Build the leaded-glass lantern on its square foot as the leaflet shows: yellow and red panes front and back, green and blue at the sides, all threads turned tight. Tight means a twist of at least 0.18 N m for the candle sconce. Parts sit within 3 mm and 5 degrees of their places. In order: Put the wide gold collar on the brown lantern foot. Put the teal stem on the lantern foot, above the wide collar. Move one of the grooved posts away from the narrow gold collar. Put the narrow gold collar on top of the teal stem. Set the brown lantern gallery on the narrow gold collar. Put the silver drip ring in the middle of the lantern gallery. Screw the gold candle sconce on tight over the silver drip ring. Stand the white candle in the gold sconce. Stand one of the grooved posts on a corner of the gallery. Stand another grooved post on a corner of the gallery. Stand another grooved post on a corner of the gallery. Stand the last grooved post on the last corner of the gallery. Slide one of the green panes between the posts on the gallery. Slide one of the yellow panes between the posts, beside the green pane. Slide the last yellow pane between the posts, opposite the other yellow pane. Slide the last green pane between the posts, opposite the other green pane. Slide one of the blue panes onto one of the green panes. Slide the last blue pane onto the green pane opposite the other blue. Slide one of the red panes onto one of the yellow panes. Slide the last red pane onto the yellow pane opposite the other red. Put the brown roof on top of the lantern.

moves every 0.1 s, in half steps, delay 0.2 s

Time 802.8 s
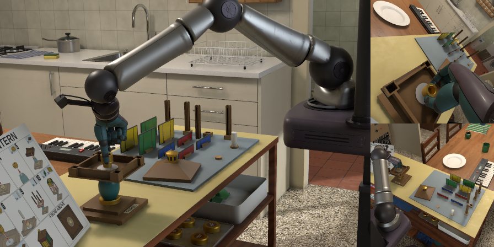C515 R446615596500600502500498600015t514526624i515566625m506545562r490543556l478542551e522526603

R502498501500482500500t501504499i501496499
R503496502500460500500t500499500i500501500
R503496502500438500500t500496500i500503500
R503496502500412500500i500503500e534432537
R503498502500392500500t499498500
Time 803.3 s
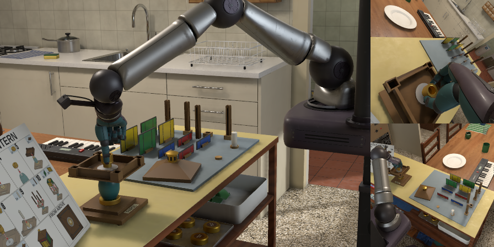C515 R446614596499600502484498599017t515524624i515568625m506545562r490543556l478542551e523523603

R504498500499380502500t499499500
R505498498499376502500
R505498498500376500500
R506498501500378500500e518472595
R506500501498388499500i500501500m500499505r500498504l501498503
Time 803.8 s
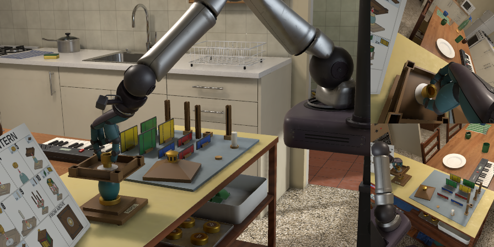C515 R446614597498600501416498554022t514521624i515570625m506545562r490543556l478542551e532508614

R503500502497400501500m500498507r500499503l501497504
R502500501497410501500t501500500i500501500m500498508r500498507l500499504
R502498501497414501500i500501500m500500506l500499502
R502496501497416501500m500500502r500500504l500500502
R499494502497416501500m500500502r500500502
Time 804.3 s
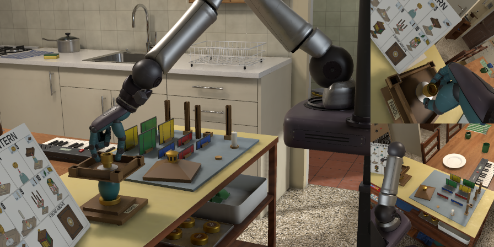C515 R447615596500600500403500477021t515521624i515572625m506543570r490541561l478540555e533507638

R499492502497412501500m500500502r500500502l500500502
R500492504497408501500e480672606
R502494505496400500500m500501502r500500502l500500502e473670561
R503498504497390498500r500499501
R502500501498382499500
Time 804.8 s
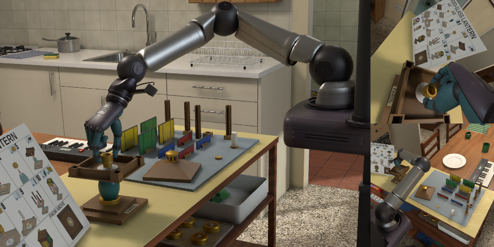C515 R446614596499600500439500421022t515521624i515572625m506543573r490541565l478540557e529535671

R503500499498376499500l501500501
R505500498498398499500
R505498498497438498500
Rl500499501
hold
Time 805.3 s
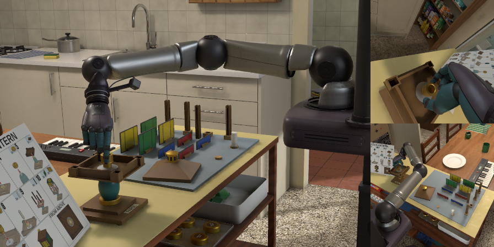C515 R446615597500600498517498402022t515521624i515572625m506544574r490540566l479540559e518559663

hold
hold
R503498499502508501500t500504500i500496500e500504504
R504498500502518501500
R503498502502540501500t500504500i500496500
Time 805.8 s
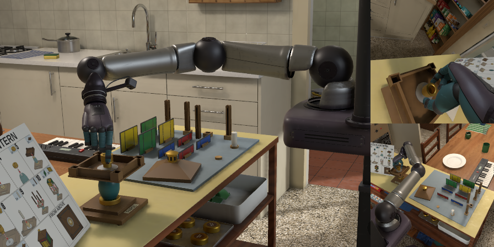C515 R446614597501600498523498403022t515521624i515572625m506544574r490540566l478539560e516560659

R503498502500562500500t500504500i500496500
R503498502500590500500i500498500e548456575
R503498502499608502500t500499500i500499500
R504498500499610502500t501505499i501493498m500500499l500500499
R504498500499604502500t502511498i502487497m500500497r500500497l501500497e538376501
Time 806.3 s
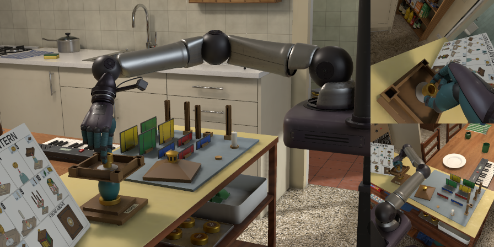C515 R446614597501600499480500402016t515526624i515569626m506544574r490540566l478539560e522556669

R504500500499596502500t502515496i502484496
R504500500499590502500m500500497r500500497l501501497
R504500500499584502500t502515496i501485496m500500497r500500497l501501497
R504500500499582502500t503515496m500500497r500500497
R503498502500582500500m500500497r500500497l500500498e518388323
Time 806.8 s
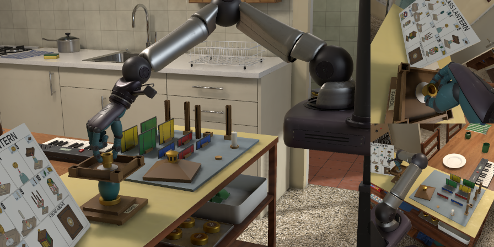C515 R446615596500600499417499444014t514527624i515567625m506544571r490540563l479539556e530528667

R503496502502584501500m500500497r500500497l500500498e517422329
R501496503502590501500
R501496503502604501500m500500497r500501498l500501498
R501496503502616501500
R502496501503624502500
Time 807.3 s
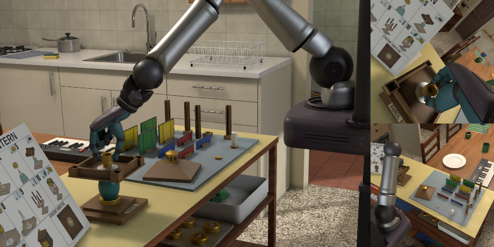C515 R446615596500600499400500505014t515527624i515568625m507544566r490540559l479540553e534505632

R502498501503626502500m500501498r499501499l500501499e467550415
R502498501504628500500
R502498501503628499500
R502498501501628498500i502487497r500501499
R503498499501614498500
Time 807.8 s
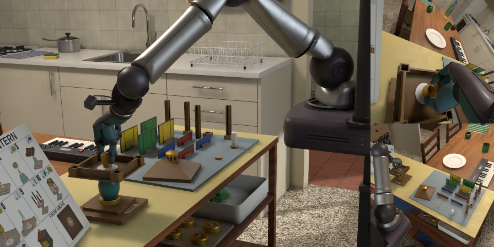C515 R446615597498600500446499584015t514525624i515566625m507545563r490541557l478542552e530511611

R504498500501574498500
R504498500501534498500
R504496500501510498500t505517496i502487496r500501499
hold
hold
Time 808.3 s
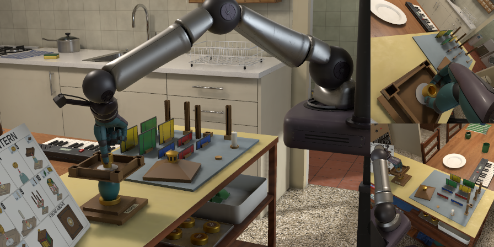C515 R446615597499600501505499600015t513526624i515566625m507545563r490542556l478542551e522527602

hold
R503498502500492500500t502511498i501491498
R503498502500482500500t500502500i500498500e504486509
R503498502500460500500t500498500i500501500
R502498501500438500500t499497500i500503500
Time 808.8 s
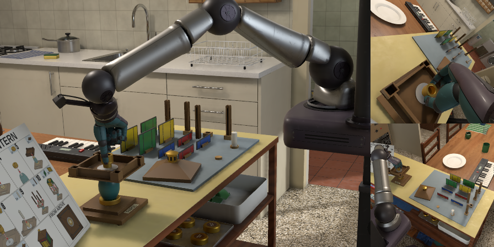C515 R446615596500600502503498600015t515526624i515567625m507545563r490543556l478542551e521527602

R502498501500410500500t499497500i500504500
R503498502499390502500e543420547
R506496501499376502500
R506496501499372502500m500500501r500499501l500500501
R505498498500372500500
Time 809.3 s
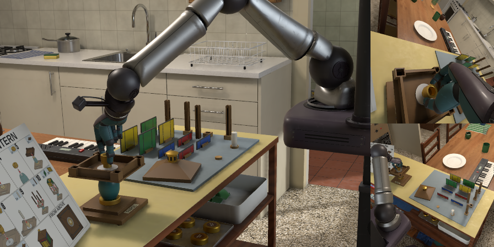C515 R446615597499600501446498584022t514521625i515571626m507545563r490543556l478542551e527515608

R505498498500374500500t501500500m500499504r500500503e522470592
R505498498498386499500i500501500m500500506r500499503l501497503
R503498502497400501500m500500506r500499507l501497504
R502498501497410501500m500500506l500499503
R502500501497414501500m500500502l500500502
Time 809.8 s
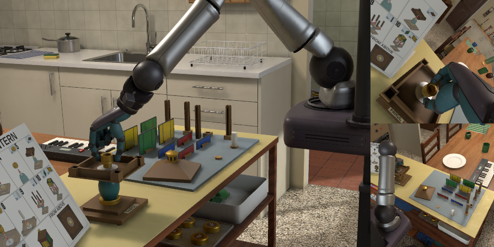C515 R446615597500600501400500506022t515521625i515572626m507544568r490541559l478540554e534505626

R500496500497418501500m500500502r500500502l500500502
R499494502496418503500m500500502r500500502
R498492503496414503500l500500502e484662653
R500492504497410501500l501500502e481676617
R500494504497404501500m499500501e474668568
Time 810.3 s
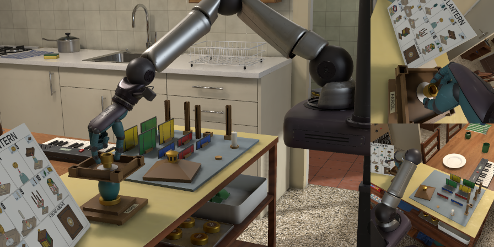C515 R446615596499600500417500444022t515521625i515573626m507544573r490541565l478539557e530520659

R503496504497392498500
R502498501497380498500l500500501
R502500501498374499500m500500501
R504500500498384499500
R505500498498424499500
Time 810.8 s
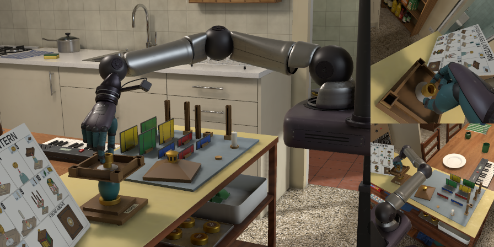C515 R446614597500600499483499401022t515521625i515573626m506544574r490541566l479539559e524553672

R507498499498464499500
hold
R503496502
hold
hold
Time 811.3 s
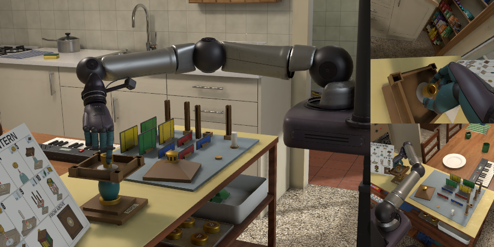C515 R446615597501600498526498404022t515521625i515573626m506544574r490541566l479539560e516560659

R503498499501508498500t500506500i500494500e503504504
R503498502500518500500e507506520
R503498502500540500500i500494500
R503498502502562501500t500501499i500497499
R503498502502590501500t501507498i501491498m500500499r500500499l500500499
